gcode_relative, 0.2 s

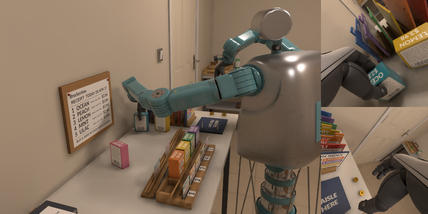R 430 -100 1084, 0 0 -100, 86 -50 0, 68, tips 15 5 124, 21 88 125, 4 88 125. L 628 298 931, 0 0 -100, -64 76 -1, 32, tips 15 -20 125, 21 -67 126, 4 -67 126. Base. Camera -479 1052 1406, 74 -60 -30, -63 -77 -3

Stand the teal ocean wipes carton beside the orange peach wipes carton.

T1 G91 G1 X0.0 Y0.0 Z0.0 A0.0 B0.0 C0.0 S68.4
T2 G91 G1 X-4.2 Y0.7 Z12.0 A0.0 B0.0 C-1.5 S16.0
T2 M100 (thumb) 0.2 -2.4 -1.2
T2 M100 (index) -0.9 3.0 -0.5
T2 M100 (middle) -0.1 1.6 -0.8
